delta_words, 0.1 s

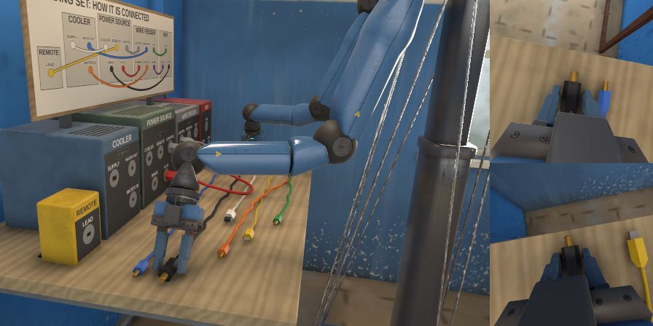R 59 408 1687, 10 86 49, 98 -1 -19, 38. L -130 407 702, -10 86 -49, -98 0 19, 39. Base. Camera 427, 1 26 97, 100 -5 0

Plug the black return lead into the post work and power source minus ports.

R right 0 tipaway 0 close 35 L right 0 close 39
